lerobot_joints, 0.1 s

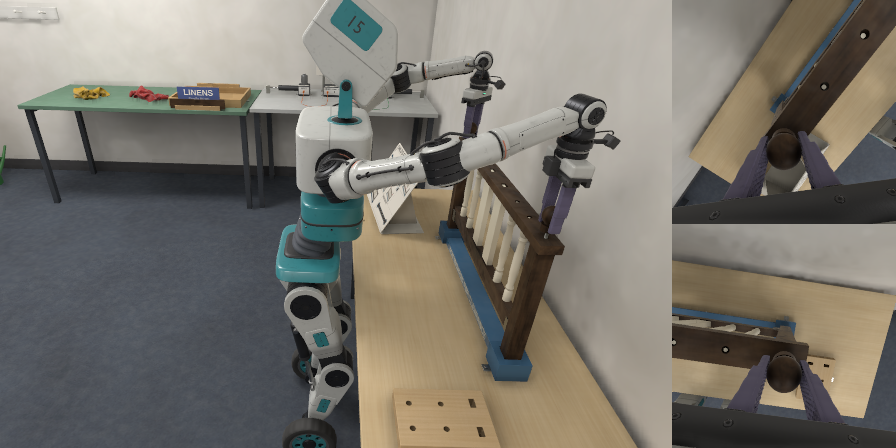R joints 122 40 -106 56 -72 108 15, 544 -371 476, 0 1 -100, -1 -100 -1, 44. L joints 122 38 -109 58 -70 104 -27, 551 343 460, 0 0 -100, -71 -70 0, 44. Torso joints 386. Base. Camera 38 -1260 958, 1 87 -49, 100 0 3
{"right_j1.pos": 122.1, "right_j2.pos": 40.2, "right_j3.pos": -106.4, "right_j4.pos": 55.7, "right_j5.pos": -72.2, "right_j6.pos": 107.5, "right_j7.pos": 15.1, "right_grip.pos": 34, "left_j1.pos": 121.5, "left_j2.pos": 37.9, "left_j3.pos": -108.6, "left_j4.pos": 58.0, "left_j5.pos": -69.9, "left_j6.pos": 104.5, "left_j7.pos": -27.0, "left_grip.pos": 34, "t1.pos": 385.9, "forward.pos": 0.0, "left.pos": 0.0, "turn_left.pos": 0.0}

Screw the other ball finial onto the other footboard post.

{"right_j1.pos": 121.8, "right_j2.pos": 40.6, "right_j3.pos": -106.4, "right_j4.pos": 56.4, "right_j5.pos": -72.3, "right_j6.pos": 107.1, "right_j7.pos": 15.4, "right_grip.pos": 26, "left_j1.pos": 121.5, "left_j2.pos": 37.9, "left_j3.pos": -108.6, "left_j4.pos": 58.0, "left_j5.pos": -69.8, "left_j6.pos": 104.5, "left_j7.pos": -27.0, "left_grip.pos": 26, "t1.pos": 385.9, "forward.pos": 0.0, "left.pos": 0.1, "turn_left.pos": 0.0}
